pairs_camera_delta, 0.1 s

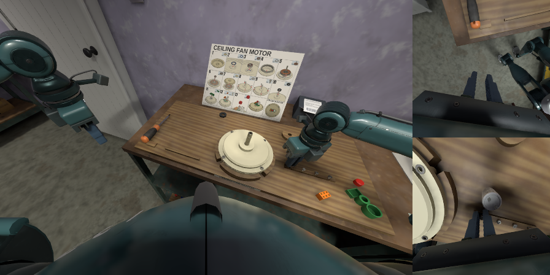R 304 90 490, 0 67 74, 99 -11 10, 10. L -303 -2 390, 0 66 75, 71 53 -47, 20. Base. Head 0 48. Camera 463, 0 -67 -74

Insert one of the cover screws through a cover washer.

R: position x=-3 y=-18 z=-19 grip=-9 | base forward=+0 left=+0 turn_left=+0.0 | head pan=-0.1 tilt=-0.1
